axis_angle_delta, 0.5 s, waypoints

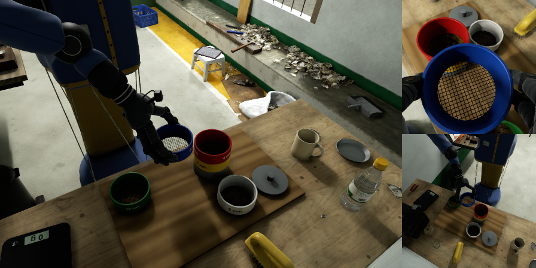R 780 8 188, 40 48 -78, 77 -64 0, 115, tips 0 -72 177, 15 65 178, -15 66 178. Base. Camera 1280 -246 756, -59 42 -69, 55 84 4

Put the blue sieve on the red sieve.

position: 1.9 9.3 1.2; rotation: -0.02 -0.01 -1.00 10.5; gripper: 10.0; thumb: 0.0 1.3 0.1; index: 0.0 -1.0 0.0; middle: 0.0 -1.3 0.1
base: 0.0 0.0 0.0
